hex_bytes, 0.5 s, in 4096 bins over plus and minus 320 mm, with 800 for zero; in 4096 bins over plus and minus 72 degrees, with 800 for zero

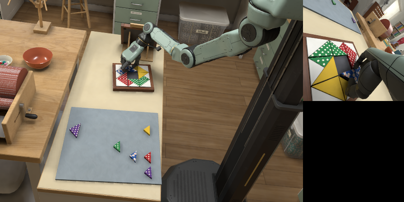R 15 1138 1460, -10 99 10, -71 0 -70, 21, tips 22 28 129, 23 84 131, 8 53 82, -13 50 72. Base. Camera 1169, 9 68 73, 99 -13 0

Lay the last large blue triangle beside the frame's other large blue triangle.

7FD7F181E7FD8027F1F10800800800800800800800800800800800800800800800
